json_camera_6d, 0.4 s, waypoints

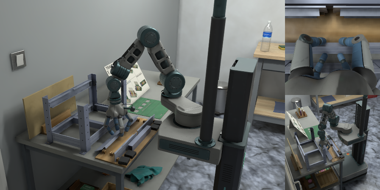R -123 189 1541, 9 94 33, -94 19 -29, 57, tips 0 -39 156, 39 0 157, 0 38 156, -37 0 156. Base. Camera 791, 1 -93 -38
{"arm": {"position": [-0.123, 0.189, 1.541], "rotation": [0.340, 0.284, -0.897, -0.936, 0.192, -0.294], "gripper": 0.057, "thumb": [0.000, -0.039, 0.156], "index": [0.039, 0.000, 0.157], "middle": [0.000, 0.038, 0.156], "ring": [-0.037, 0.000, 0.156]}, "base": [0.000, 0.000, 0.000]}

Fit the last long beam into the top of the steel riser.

{"arm": {"position": [-0.112, 0.188, 1.539], "rotation": [0.343, 0.354, -0.870, -0.939, 0.114, -0.324], "gripper": 0.043, "thumb": [0.000, -0.025, 0.152], "index": [0.015, 0.000, 0.148], "middle": [0.000, 0.017, 0.149], "ring": [-0.017, 0.000, 0.148]}, "base": [0.000, 0.000, 0.000]}
